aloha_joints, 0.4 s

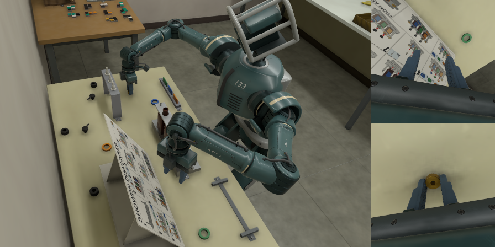R joints 77 76 -87 100 -94 82 -155, 421 -416 16, 0 1 -100, 0 100 1, 26. L joints 107 53 -87 93 101 -107 -107, 471 292 230, 0 0 -100, -53 85 0, 47. Torso joints 292. Base. Camera 724 798 995, -34 -64 -69, -92 39 9
[1.873, 0.931, -1.511, 1.616, 1.768, -1.860, -1.868, 0.43, 1.351, 1.322, -1.511, 1.753, -1.648, 1.427, -2.711, 0.24, 0.292, 0.000, 0.000, 0.000]

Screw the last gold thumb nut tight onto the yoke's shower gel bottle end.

[1.873, 0.932, -1.511, 1.616, 1.768, -1.860, -1.869, 0.43, 1.432, 1.318, -1.443, 1.852, -1.602, 1.571, -2.739, 0.00, 0.292, 0.000, 0.000, 0.000]
